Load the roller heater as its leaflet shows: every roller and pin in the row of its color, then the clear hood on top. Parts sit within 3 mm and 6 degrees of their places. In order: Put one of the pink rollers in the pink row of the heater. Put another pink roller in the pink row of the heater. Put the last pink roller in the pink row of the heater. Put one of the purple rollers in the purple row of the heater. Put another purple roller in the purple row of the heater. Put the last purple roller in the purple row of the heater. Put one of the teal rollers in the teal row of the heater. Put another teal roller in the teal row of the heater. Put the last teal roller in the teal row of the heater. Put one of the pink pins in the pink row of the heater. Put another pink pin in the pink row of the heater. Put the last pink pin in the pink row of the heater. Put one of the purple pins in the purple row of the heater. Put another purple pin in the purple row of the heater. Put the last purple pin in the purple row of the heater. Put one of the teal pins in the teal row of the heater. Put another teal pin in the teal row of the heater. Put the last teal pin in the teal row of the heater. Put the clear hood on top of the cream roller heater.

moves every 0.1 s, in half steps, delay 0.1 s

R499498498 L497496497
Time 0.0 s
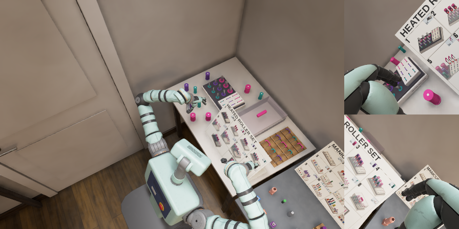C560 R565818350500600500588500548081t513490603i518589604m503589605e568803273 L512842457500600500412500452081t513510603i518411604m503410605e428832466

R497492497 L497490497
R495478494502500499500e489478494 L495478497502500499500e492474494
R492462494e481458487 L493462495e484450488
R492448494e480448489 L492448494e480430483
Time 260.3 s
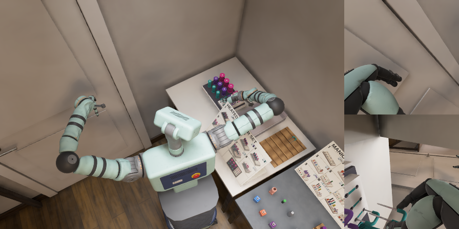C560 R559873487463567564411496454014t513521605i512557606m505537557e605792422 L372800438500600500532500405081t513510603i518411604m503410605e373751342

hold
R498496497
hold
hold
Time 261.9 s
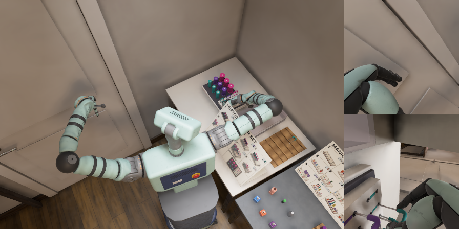C560 R559878486464569563413499451014t511521605i512557606m505537557e605794423 L372800438500600500532500405081t513510603i518411604m503410605e373751342

R499508498
R499520498
R501518497
R501510497t501504499i501496499
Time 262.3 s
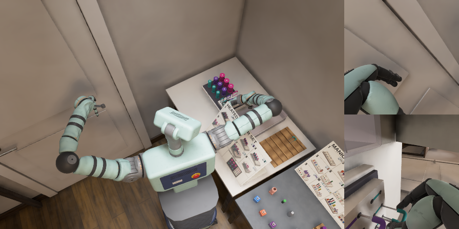C560 R559881486463569563413499451014t511521605i512557606m505537557e605797424 L372800438500600500532500405081t513510603i518411604m503410605e373751342

Rt500501500i500499500
Rt500499500i500501500
Rt500499500i500501500
Rt500498500i500502500
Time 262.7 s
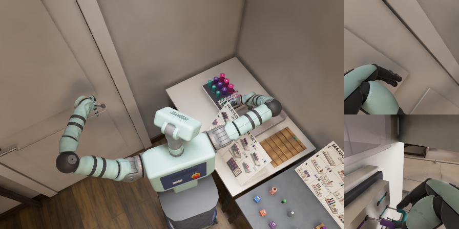C560 R559882486464569563413499451016t512519605i513558606m505537557e605797424 L372800438500600500532500405081t513510603i518411604m503410605e373751342

Rt500497500i500502500
Rt500496500i500504500
Rt500498500m500500502
Rt501500500
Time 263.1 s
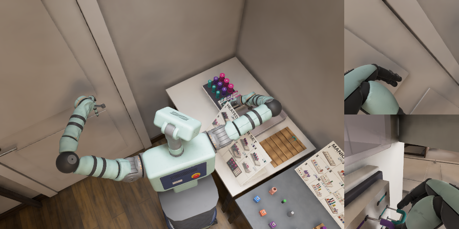C560 R559882486464569563413499451021t511516605i513562606m505537558e605797424 L372800438500600500532500405081t513510603i518411604m503410605e373751342

Rm500500504
Ri500499499
hold
Rm500500501
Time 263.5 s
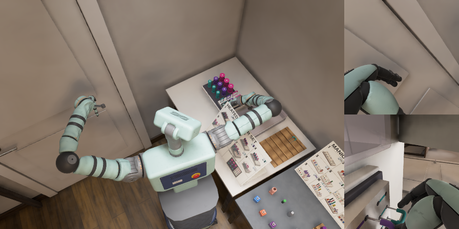C560 R559882486464569563413499451020t512517605i513561605m505536562e605797424 L372800438500600500532500405081t513510603i518411604m503410605e373751342

Rm500500501
hold
R499492498
R499472498
R501448497t500497500i500503500
R509424492498506501500
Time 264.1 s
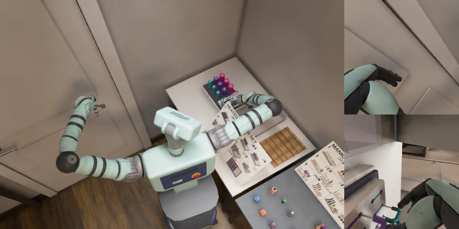C560 R559877486464569563413499451020t512517605i513562605m505536562e605793423 L372800438500600500532500405081t513510603i518411604m503410605e373751342

R524414482494514502500i500502500
R558440461490526504500
R587474443489536505500
R601488436489540505500
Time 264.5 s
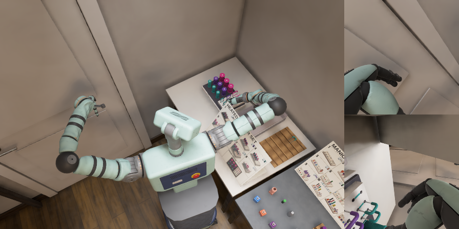C560 R571865479475572564405495469024t512514605i513564605m505536562e604777414 L372800438500600500532500405081t513510603i518411604m503410605e373751342

R606492435489540505500
R607494437486542504500
R604494437486542504500
R603494435488540503500
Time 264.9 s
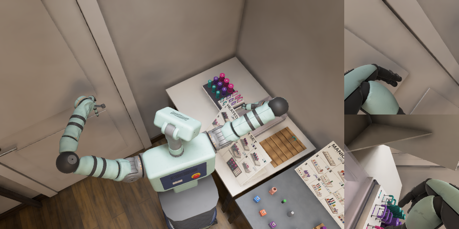C560 R595864465492578562401490501024t512514605i513564605m505536562e602769409 L372800438500600500532500405081t513510603i518411604m503410605e373751342

R603496435488540503500
R604496437486542504500
R604498437486542504500
R604504437488540503500
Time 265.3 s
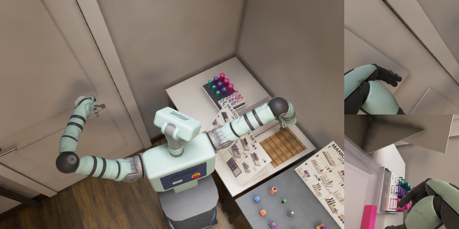C560 R619864451508584554406488533024t512514605i513564605m505536562e602768408 L372800438500600500532500405081t513510603i518411604m503410605e373751342

R603510438488540503500
R603516438486542504500
R602522440485544502500
R595542445487542501500
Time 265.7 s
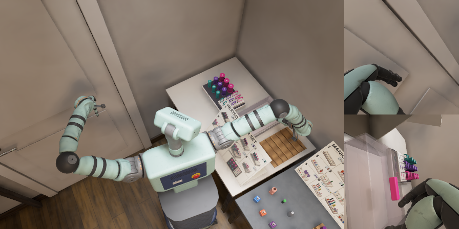C560 R642868437520589540421490561024t512514605i513564605m505536562e605777410 L372800438500600500532500405081t513510603i518411604m503410605e373751342

R584560449488540503500
R563558460489534502500
R546546471493526500500
R539538475493522500500
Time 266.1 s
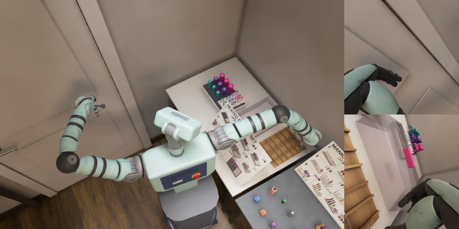C560 R658880428526593528439494579024t512514605i513564605m505536562e610792410 L372800438500600500532500405081t513510603i518411604m503410605e373751342

R534538479493522500500
R519546485493522500500e504542502
R504550495493520500500e501534509
R497532499
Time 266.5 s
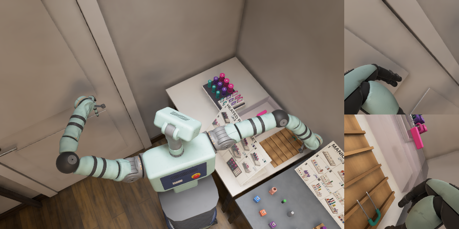C560 R663890425529594518452498588024t512514605i513564605m505536562e611802411 L372800438500600500532500405081t513510603i518411604m503410605e373751342

hold
hold
R497496499
hold
hold
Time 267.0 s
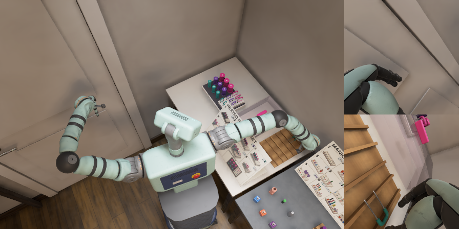C560 R663891425529594517453498588024t512514605i513564605m505536562e611802411 L372800438500600500532500405081t513510603i518411604m503410605e373751342

R497498499
hold
hold
hold
R489508493500498500500
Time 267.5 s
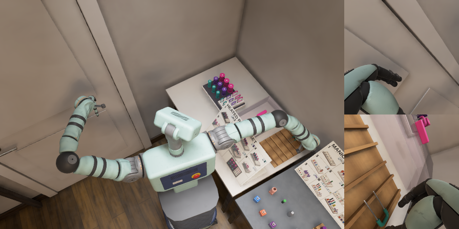C560 R663891425529594517453498588024t512514605i513564605m505536562e611802411 L372800438500600500532500405081t513510603i518411604m503410605e373751342

R481522488500496500500
R490526492502496499500
R500522500
R506514501
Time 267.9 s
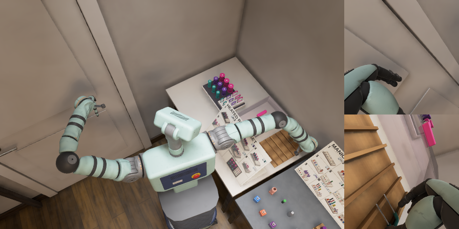C560 R661897424529594519451498587024t512514605i513564605m505536562e611807410 L372800438500600500532500405081t513510603i518411604m503410605e373751342

R507504503
R504498502500500500500
hold
hold
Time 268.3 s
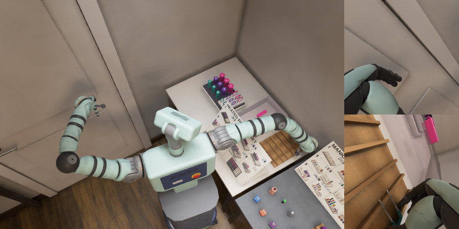C560 R662898425529594519451498587024t512514605i513564605m505536562e611809410 L372800438500600500532500405081t513510603i518411604m503410605e373751342

Rt501504500i500498500
Rt501506500i500496500
Rt500506500i500496500
Rt500505500i500496500
Rt500505500i500496500
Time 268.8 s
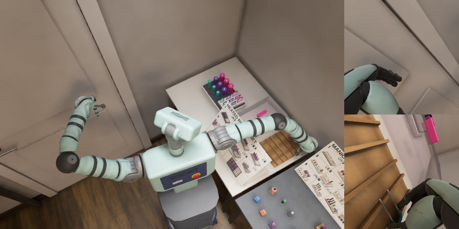C560 R662898425529594519451498587016t513520605i513560605m505536562e611809410 L372800438500600500532500405081t513510603i518411604m503410605e373751342

Rt500505500i500496500
Rt500501500i500499500
Rt500503499i500496499m500500499
Rm500500498
Rt500505499i500495499m500500497
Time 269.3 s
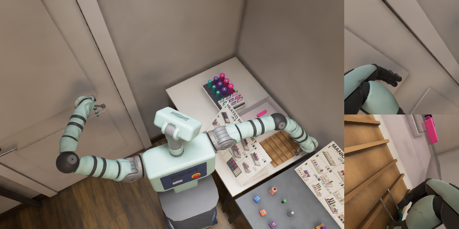C560 R662898425529594519451498587014t513522605i513559605m505536562e611809410 L372800438500600500532500405081t513510603i518411604m503410605e373751342

hold
Rm500500498
Rm500500498
R499494498
R499484498
R496474498
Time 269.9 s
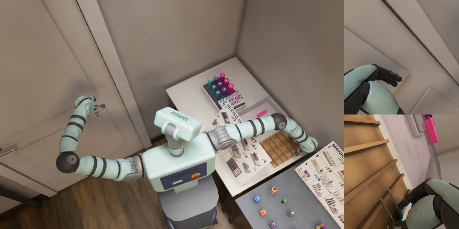C560 R662898425529594518451498587013t513522605i512559605m505536558e611808410 L372800438500600500532500405081t513510603i518411604m503410605e373751342

R481466496
R461464494
R445470492
R434480492
